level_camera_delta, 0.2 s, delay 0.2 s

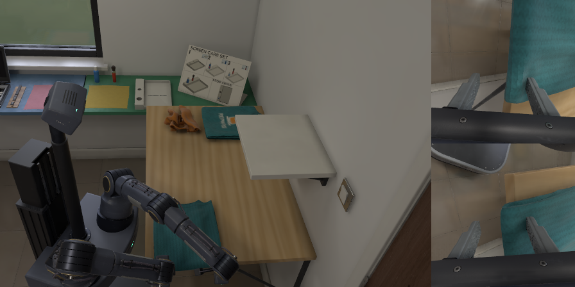R -84 1362 833, -6 85 52, -11 -53 84, 64. L 124 1361 859, -7 85 52, -13 -52 84, 64. Base. Camera 2172, 6 64 76, 100 -9 0

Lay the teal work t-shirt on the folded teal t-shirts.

R496506530513500502500 L495507530514500502500 B500500500
